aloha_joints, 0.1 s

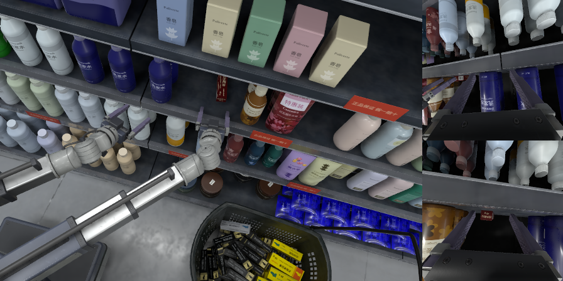R joints 42 121 137 56 -53 -67, 754 -586 890, 89 9 -45, -10 99 0, 80. L joints -47 97 103 -45 -39 52, 666 -329 891, 86 -26 -45, 29 96 0, 80. Torso joints 508. Camera 173 -609 1932, 41 1 -91, 24 -96 10
[-0.814, 0.097, 0.103, -0.782, -0.679, 0.906, 1.00, 0.725, 0.121, 0.137, 0.972, -0.921, -1.178, 1.00, 0.508]

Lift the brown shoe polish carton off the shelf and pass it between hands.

[-0.813, 0.097, 0.103, -0.782, -0.681, 0.907, 1.00, 0.674, 0.138, 0.153, 0.953, -0.877, -1.144, 1.00, 0.508]
